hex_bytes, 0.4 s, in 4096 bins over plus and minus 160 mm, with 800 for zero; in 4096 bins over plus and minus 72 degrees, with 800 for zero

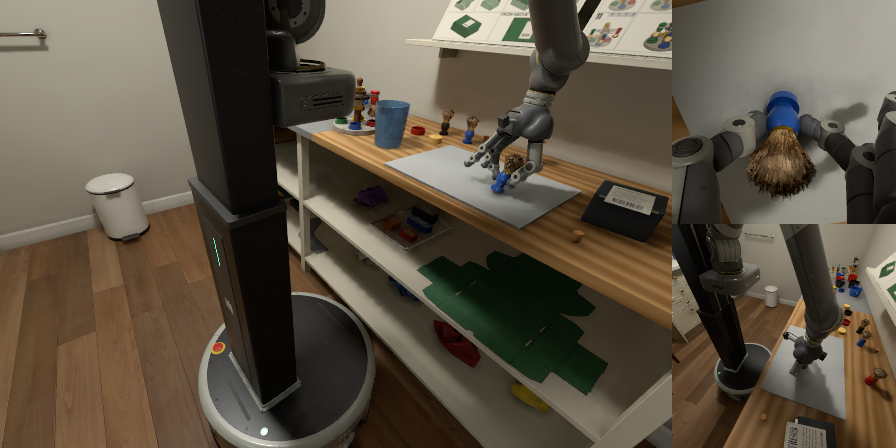R 452 320 742, -10 99 -4, -37 0 93, 27, tips 0 -28 176, 30 101 174, 0 23 178, -30 95 176. Base. Camera 1226, 2 55 84, 100 -3 0

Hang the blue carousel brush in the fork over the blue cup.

7518047F680398B80DEA1800800800800800800800800800800800800800800800
